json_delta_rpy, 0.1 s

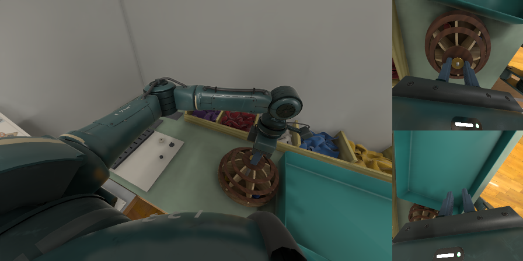R 349 -343 1031, 0 0 -100, -81 -59 -1, 21. L 426 -29 961, 0 -1 -100, -100 2 0, 28. Base. Head 26 43. Camera 104 36 1326, 66 32 -68, 44 -90 0

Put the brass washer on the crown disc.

{"left": {"position": {"x": 0.0, "y": 0.0, "z": -2.0}, "grip": 0.21}}
